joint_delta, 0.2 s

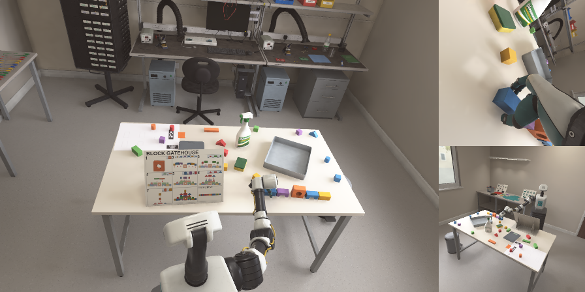R joints 47 36 61 9 -67 -3, 582 -620 19, -12 -32 -94, 94 -33 0, 51, tips 15 13 125, 24 79 126, 7 79 126, -10 40 60, -22 40 54. Torso joints 230. Base. Camera -340 142 1256, 71 -31 -63, -33 -94 10

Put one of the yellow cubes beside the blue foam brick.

Rt500501500i500501500m500501500r500500502l501499505 B500500500
